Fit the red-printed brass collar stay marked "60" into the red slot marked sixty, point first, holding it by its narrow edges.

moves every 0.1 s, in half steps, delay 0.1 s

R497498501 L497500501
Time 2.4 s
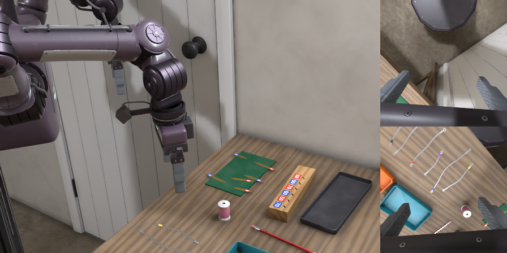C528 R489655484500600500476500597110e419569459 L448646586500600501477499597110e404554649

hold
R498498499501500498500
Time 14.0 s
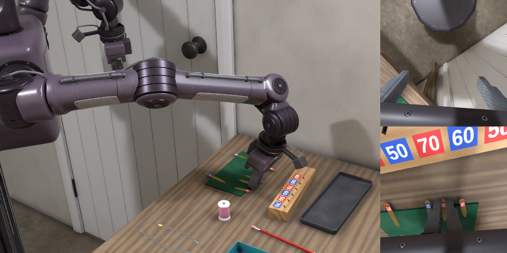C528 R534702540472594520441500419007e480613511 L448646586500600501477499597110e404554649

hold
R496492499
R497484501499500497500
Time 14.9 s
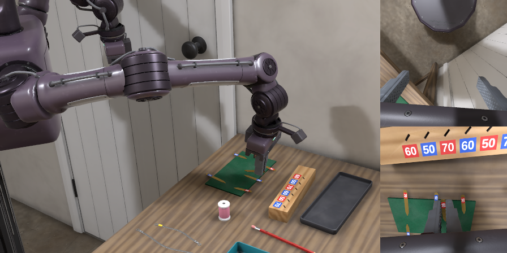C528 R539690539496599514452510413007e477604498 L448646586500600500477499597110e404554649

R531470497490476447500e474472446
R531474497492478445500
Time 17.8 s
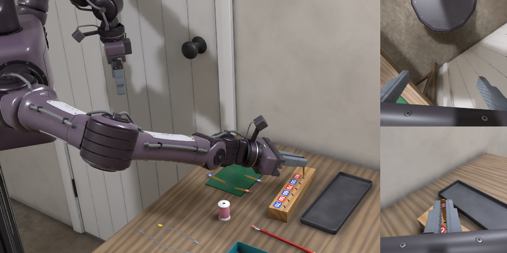C528 R565683535591535522523500403007e462621464 L448646586500600501477499597110e404554649

R499504502
R499506502
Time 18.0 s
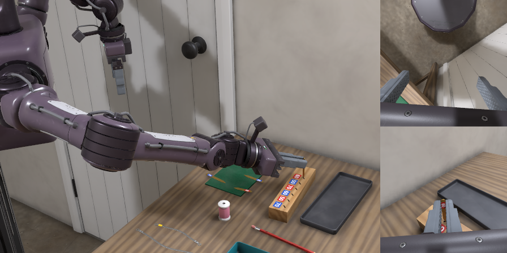C528 R565684535591535521522500402007e462621464 L448646586500600501477499597110e404554649

R497506501
R497508501
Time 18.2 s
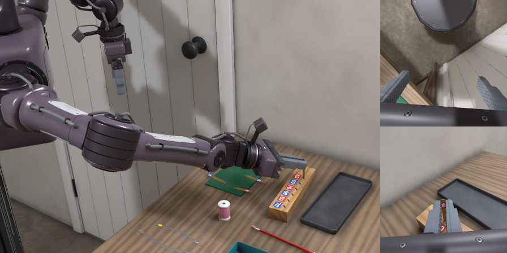C528 R565684535591535521522500402007e462621464 L448646586500600501477499597110e404554649

R497508501
R497508501
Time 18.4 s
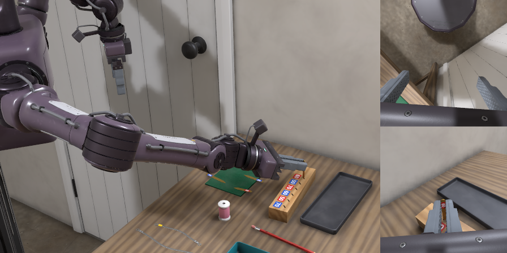C528 R565686535591535521522500402007e463622465 L448646586500600501477499597110e404554649

R497508501
R499510502
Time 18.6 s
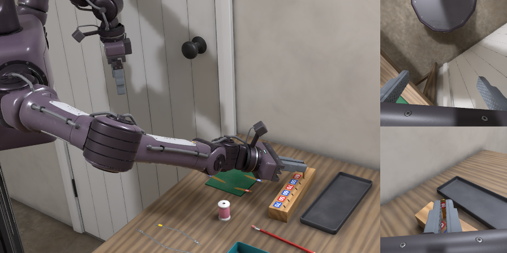C528 R565687535591535521522500402007e463622465 L448646586500600501477499597110e404554649

R499508502
R496506502
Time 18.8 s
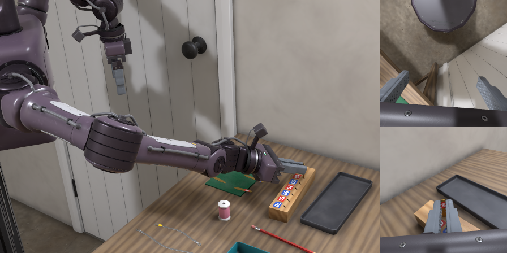C528 R565688535591535521522500402007e463623465 L448646586500600501477499597110e404554649

R496504502
R499504502
